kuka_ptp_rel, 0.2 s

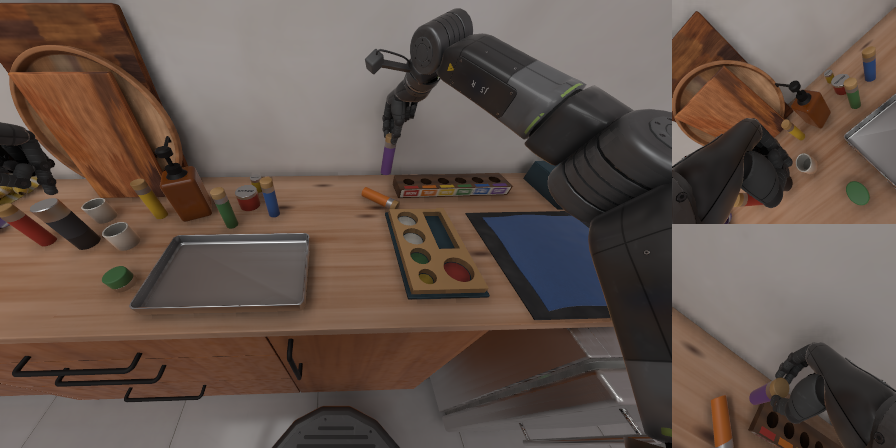R joints 113 19 -87 51 -101 72 -151, 711 -141 169, 0 0 -100, 100 9 0, 22, tips 15 27 124, 24 64 125, 6 64 125, -10 43 56, -22 42 51. L joints 102 83 -58 96 89 -89 8, 448 479 192, -1 0 -100, -100 9 1, 0, tips 21 -44 80, 17 -48 125, 6 -44 75, -10 -40 66, -22 -39 60. Torso joints 206. Base. Head 0 37. Camera 145 2 412, 71 0 -70, 0 -100 0

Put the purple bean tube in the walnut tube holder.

R: PTP_REL {A1 -0.04, A2 3.28, A3 0.05, A4 1.39, A5 0.04, A6 0.06, A7 -0.88}
R: GRIP(7.2)
